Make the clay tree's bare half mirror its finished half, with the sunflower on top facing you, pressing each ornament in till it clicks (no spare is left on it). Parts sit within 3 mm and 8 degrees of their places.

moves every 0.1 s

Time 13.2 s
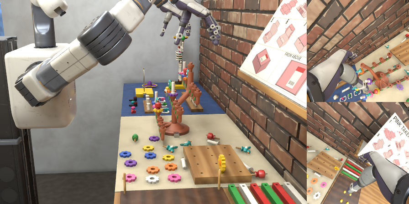C516 R532527515500600500600500506096t515488623i521606624m504606625r487607622l472604602e471519451 L524531636500600500400500494096t515512623i521394624m504394625r487393622l472396602e448530679

hold
Rm500498500
Ri498500500m500481499r500489501l500498501
Ri496500500m500456485r500458494l502476507
Ri495500500m502444462r502436467l506446496
Rm502457456r503448447l507438468
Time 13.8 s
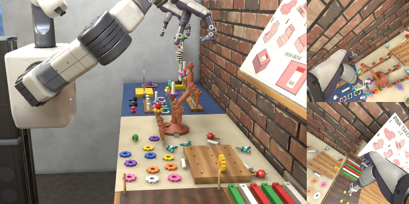C516 R532527515500600500600500506077t515488623i517605624m505554601r488552604l476565606e471519451 L524531636500600500400500494096t515512623i521394624m504394625r487393622l472396602e448530679

Ri498500500m502481467r502476454l504461454
Rr501496475l502487462
Rm500499493r500500493l500501483
Rm500500496
R500498500r500500498 L500498500
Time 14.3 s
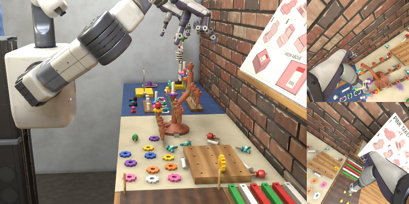C516 R532527515500600500600500506072t515488623i516605624m506544576r490540568l478539561e471519451 L524531636500600500400500494096t515512623i521394624m504394625r487393622l472396602e448530679

R500492500l501500499e500492500 L500492500e500492500
R500484500e500483500 L500484500e500483500
R500476500e500476500 L500476500e500476500
R499471500e500474502 L499471500e501474499
R499471500e500474502 L500471500e501474498
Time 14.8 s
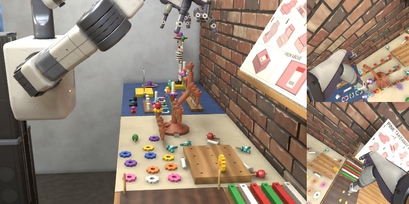C516 R532517515500600500600500506072t515488623i516605624m506544575r490540566l479539560e471510451 L524521636500600500400500494096t515512623i521394624m504394625r487393622l472396602e448522679

R500475500e500476501 L500475500e501476499
R501478500e500478500 L500478500e500478500
R501478500e500478500 L500478500e500478500
R500478500e500478500 L500478500e500478500
R499479500e500478499 L500479500e500478501
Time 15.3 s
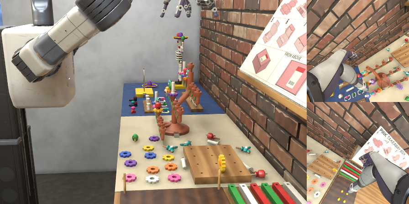C516 R532505515500600500600500506072t515488623i516605624m506544575r490540566l479539560e471499451 L524509636500600500400500494096t515512623i521394624m504394625r487393622l472396602e449510678

R499479500e500478499 L500480500e499478501
R500482500e500479498 L500482500e498479502
R501489500e500485498 L500488500e498485502
hold
hold
